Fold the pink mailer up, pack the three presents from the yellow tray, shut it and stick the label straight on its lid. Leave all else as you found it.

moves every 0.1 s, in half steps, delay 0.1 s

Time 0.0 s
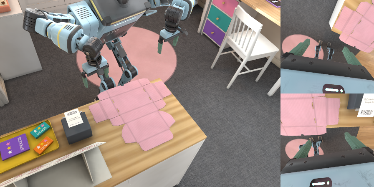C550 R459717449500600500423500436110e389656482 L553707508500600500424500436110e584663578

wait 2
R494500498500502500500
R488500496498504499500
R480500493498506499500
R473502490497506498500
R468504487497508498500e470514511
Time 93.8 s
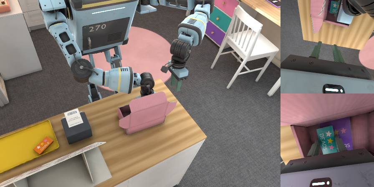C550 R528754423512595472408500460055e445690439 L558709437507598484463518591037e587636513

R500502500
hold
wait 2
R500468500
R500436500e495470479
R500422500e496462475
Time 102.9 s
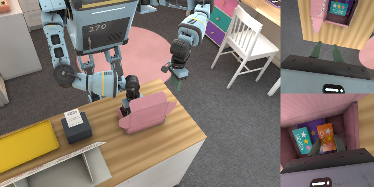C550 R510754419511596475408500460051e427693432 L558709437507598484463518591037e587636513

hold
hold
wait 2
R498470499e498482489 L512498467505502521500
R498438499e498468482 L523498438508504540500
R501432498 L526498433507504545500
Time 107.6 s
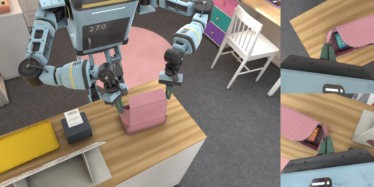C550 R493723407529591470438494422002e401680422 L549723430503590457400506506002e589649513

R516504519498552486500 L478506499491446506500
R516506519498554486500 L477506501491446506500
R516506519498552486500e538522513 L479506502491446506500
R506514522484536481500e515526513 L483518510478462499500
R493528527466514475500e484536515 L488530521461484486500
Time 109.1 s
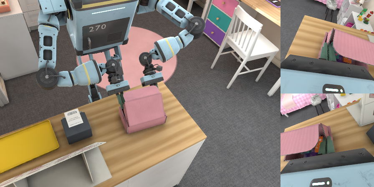C550 R495733418532556423407503464002e406697431 L540733437533555424409496458002e584669510

R499504502500498497500 L482484559505504496500e509494514
R496512502489500495500 L497468565514526488500e535454540
R495520506480498490500 L523454554525550479506e554410569
R498516506484498491500 L524440535532560476500e549384575
L512428511533562475505e528372557
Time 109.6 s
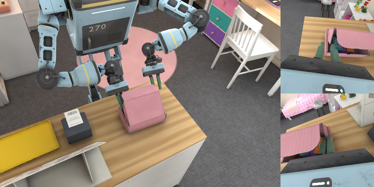C550 R494735420536546419408505462002e405700433 L541725451521563425402511482022e594654522

L491426486533564475500e498368520
R498502499 L475436467533562475506e472370484
Re500498500 L461450452532560476500e445374453
L453466449532558476506
L451482452531554478500
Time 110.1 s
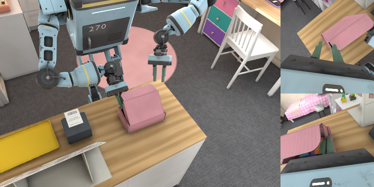C550 R494735420536545418408505462002e405700433 L535709444498581442415530544039e583620516

L451492455527548480500
L453500456524548480511e433478436
L452508458524548480500e463526441
L451514462525548483500e481560442
L466510475518534488500
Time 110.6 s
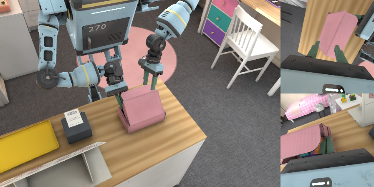C550 R494735420536545418408505462002e405700432 L522708431493594465452528583050e568618498

L484504491
L497500500
hold
hold
hold
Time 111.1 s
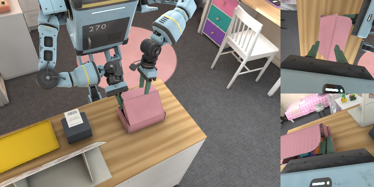C550 R494735420536545418408505462002e405699432 L519709429494596471462524589050e567620496

L483532513500494500500
L470560525500490500500
L476550520500492500500e496532482
L493526507e511528495
R498502499500498503500 L500518503
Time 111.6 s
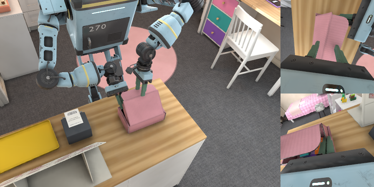C550 R494735420536545418408505462002e405700432 L514718433495595471457524587050e565625493

R495500504499496504514 L499518504
R482498532 L498516503
R470492555502494504500 L498514503
R463482537506468519500e448462477 L498512503
R458476504511440535517e405404451 L498514503498500499500
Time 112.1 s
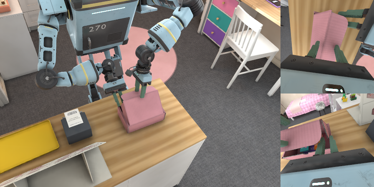C550 R489734428542549424413498451016e399697431 L514722434495595471457524587050e565627492

R456478478517426542500e388372451 L499514502
R463486469518426543520e401370466 L499514502498500499500
R480494466516432539500e438384477 L499510502
R495500462514438532500e476400482
R504508464513444529517
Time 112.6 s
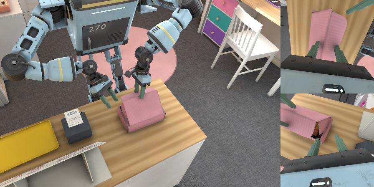C550 R481731420555576467465485408050e379666422 L514725434496595470457526587050e565628491

R512512467512450528500
R518514471510452527500
R520514475508454526533
R524516480510452527500
R527520487511450530500
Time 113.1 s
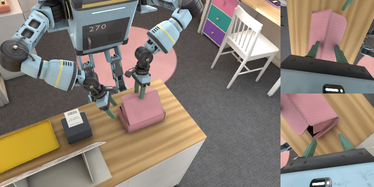C550 R486735413541591499514493401095e394651418 L514725434496595470457526587050e565628491

R526516492508456526500e570522496
R516510499507474515500
hold
hold
hold
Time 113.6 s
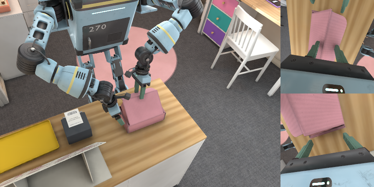C550 R490737412529595511535501406100e404655417 L514725434496595470457526587050e565628491

hold
R503502500500498500500
R512516504500488500500
R520530510500482500500 L501504498498500499496
R519536508500486500500 L502516497491500496500e504516498
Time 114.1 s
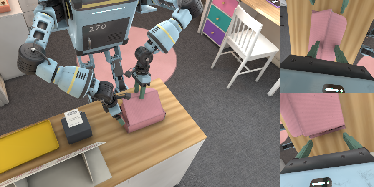C550 R492740413528595514542501409100e407658417 L514725434496595469457526587046e565628491

R510530503 L502524497483500493500e511534498
R502520501 L501518498e507526497
Le504516498
hold
hold
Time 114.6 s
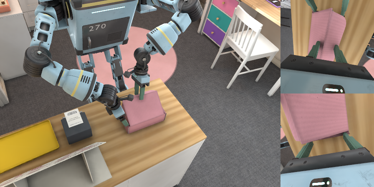C550 R494742414529595514544500410100e408659418 L514728434499593463458534584047e566633491

L505510489494500498500
L508518481489500495500
L511518478491500496500
L512512477492500497500
L508508481
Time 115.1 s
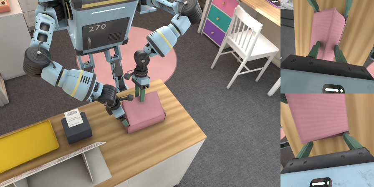C550 R494742414529595514544500410100e408659418 L515731431502590457459540582046e566636490

hold
hold
hold
L504502491500502500500
L505504486498502499500e504510501
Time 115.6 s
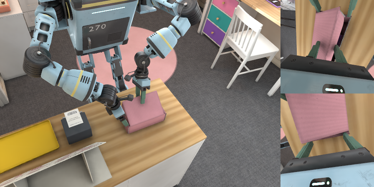C550 R494742414529595514544500410100e408659418 L516731430502590457459540582046e566637490

L505510489495502496500e507526500
L501520496492500497500e509534501
L499530502491500496500
L496534509
L489532522509500504500
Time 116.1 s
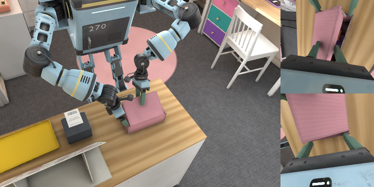C550 R494742414529595514544500410100e408659418 L516735430504588452462546580047e567644489

L486524529525500513500
L488524526531500515500
L492528514527500514500
L495530506516500509500e493512493
L498528503
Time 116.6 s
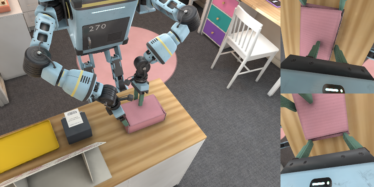C550 R494742414529595514544500410100e408659418 L513742435495595469458526587046e567646489

L499520502
hold
hold
R490492497 L500474500498500499500
R476466495496500502500 L504444495496500499500
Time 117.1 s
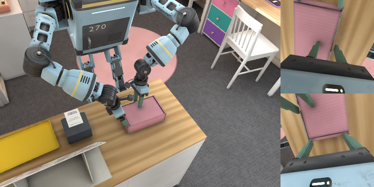C550 R494742413529595514544500410100e408659417 L513745436495595470458525587046e567646489

R452448495482496487500 L521434478495502504500
R423450504469492475489e381454508 L542446466499502509493e527468527
R405456505463488469500e355464523 L554456453499502514500e531484529
R398454498460486466480 L564460443498504516485e534500532
R391462493459486465500 L572474438500504517500e530522524
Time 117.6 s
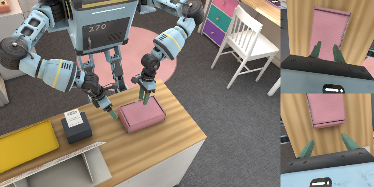C550 R475730413545589494547470417082e375650422 L523729427488594467457525587032e574639496

R387470492457486464488 L574484435500504517492
R386482494457486464500 L553494454499504512500
R384492497457486464500 L525500479
R412498503467490474500
R458502504
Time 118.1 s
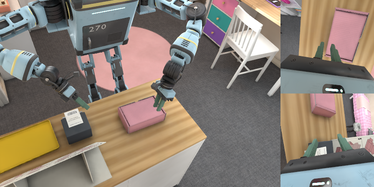C550 R444724411573562470539427443065e337656451 L536726415477592468457520588022e577646498

R491504499497498498500
R502504497e499508504
Re499512504
hold
hold
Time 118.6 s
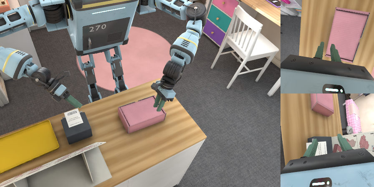C550 R442724412575559469537424447065e335658453 L536726415478592468458521588022e577646498

Re495506506
hold
hold
R500498497e498510506
Re498512506 L500500500
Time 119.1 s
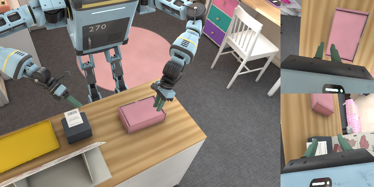C550 R442724411575559469537424447065e335659454 L536726416478592468458521588022e577646498

hold
hold
Re499510504
hold
Re498512506
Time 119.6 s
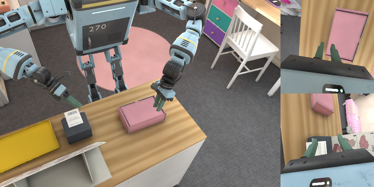C550 R442724411575559469538424447065e335661455 L536726415478592468457521588022e577646498

hold
Re499510504
hold
Re497512508
hold
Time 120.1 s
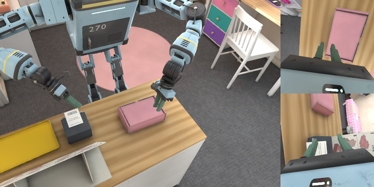C550 R442724411575559469537424447065e334664456 L536726416478592468457521588022e577646498

R500502500e499518509
Re499518509
Re499518509
Re496520512
Re499522512
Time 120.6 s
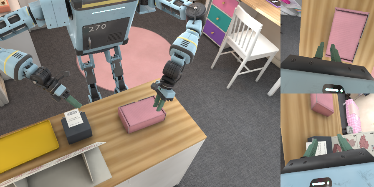C550 R442724411575559469538424447065e333668459 L536727416478592468458521588022e577646498

Re499526514
R501500498e500534517
Re500538520
Re502544524
Re504550528
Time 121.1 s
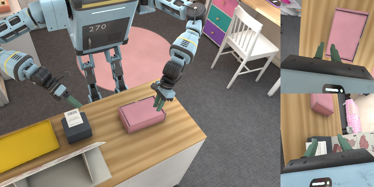C550 R442724411575559469538424446065e333678464 L536726416478592468457521588022e577646498

Re508554530
R501500498497502500489e512558531
R489504502495500496500e498528533
R473506507491496491500e478486534
R462506512487496488500e470464535
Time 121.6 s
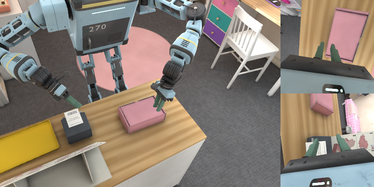C550 R439724412577556468536421450054e333685473 L536726415478592468457521588022e577646498

R460508511484496488500e471466536
R461508509484496488500e477476538
R460508508485496489477e488508558
R456512513484496488500
R454514519482494487500
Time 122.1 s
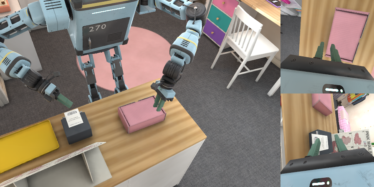C550 R427727415584541464528411463031e329686489 L536726415478592468458521588022e577646498

R455516524482494484500
R457514526480494483500
R467512518484494488500
R484506508
hold
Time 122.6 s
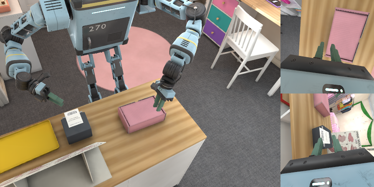C550 R418730421589526464519404477031e338702511 L536726416478592468457521588022e577646498

R503500500500500500500
hold
R506506502496514499500e517516527
R516518502488538499500e549538572
R523524502482556497500e568544594
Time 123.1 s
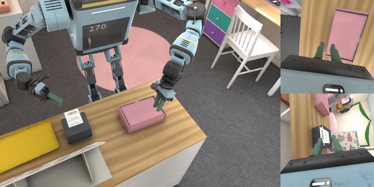C550 R419731421586525456517404478031e343706518 L536727415478592468458521588022e577646498

R524522500481560496500
R523526502481562499500
R523526502481562499500
R527518487482548497500
R532512459491522499500e617556508
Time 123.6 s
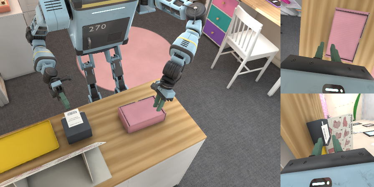C550 R426739420546511412505401490031e369718537 L536726416478592468458521588022e577646498

R527510453500504500468e589546486
R512508474e543520489
Re510504497
R499500502500500500500
hold
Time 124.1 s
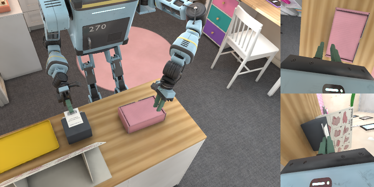C550 R430740414545511411505401490000e381724535 L536727416478592468457521588022e577646498

hold
hold
hold
hold
Re482496494
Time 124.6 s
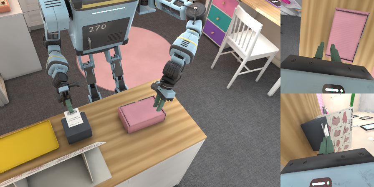C550 R430740414545511411505401490000e380724535 L536726415478592468457521588022e577646498

hold
R500500503e477494491
hold
hold
R500500503
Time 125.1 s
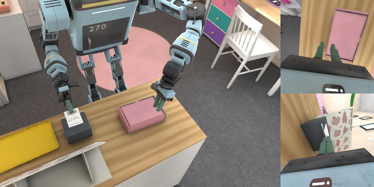C550 R430740414544511411505401490000e376723533 L536727415478592468458521588022e577646498

Re483496493
R502498504498498499500
hold
hold
hold
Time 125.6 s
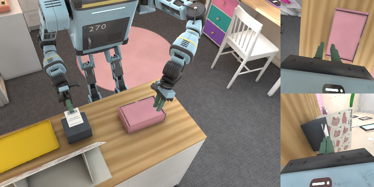C550 R430740414545510411505401491000e373722532 L536726416478592468458521588022e577646498

hold
R503500500
R503490500505500504500e489498495
R501472498511500505500e481496492
R501446498520500510500e475496484
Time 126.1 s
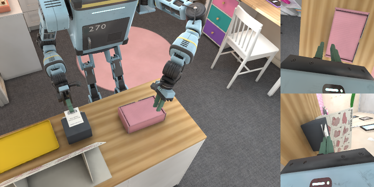C550 R430738414544515411506401487000e372722532 L536726415478592468458521588022e577646498

R498426496528500516500e473500468
R514436481523500512500e495518445
R534458453506500505500e527536426
R553478440e554544425
R569476446498500499500
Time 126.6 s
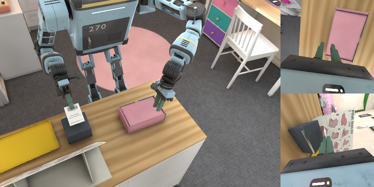C550 R439723404542529414513404474000e375728516 L536727415478592468457521588022e577646498

R578476467498500499500
R583478488
R585480509
R583484525
R583490535502502501500
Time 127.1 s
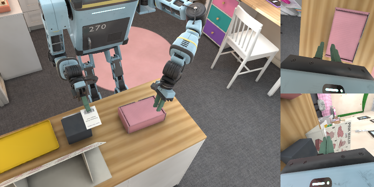C550 R461718404542529414513404474000e397734510 L536726415478592468458521588022e577646498

R581494541e562500517
R582496544503500502500e530500497
R578500546506498502500e515500483
R576502548506498502500e515502476
R576508548506500502500e516504467
